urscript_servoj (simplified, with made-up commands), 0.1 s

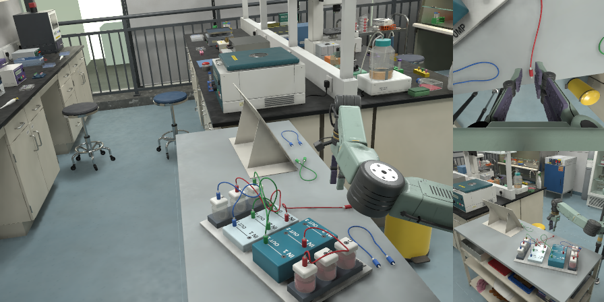R joints 7 107 79 98 75 95 -101, 492 -441 111, 4 -7 -100, -13 -99 6, 24. Torso joints 618. Base. Camera 939 646 750, -9 -91 -41, -99 13 -8
servoj([0.1253, 1.8592, 1.3803, 1.7181, 1.3177, 1.6581, -1.7561])
rq_move(204)
set_torso([0.618])
set_base([0.000, 0.000, 0.0000])

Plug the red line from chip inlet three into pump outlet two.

servoj([0.1975, 1.8293, 1.4564, 1.6927, 1.3071, 1.6431, -1.8966])
set_base([0.000, 0.000, 0.0002])
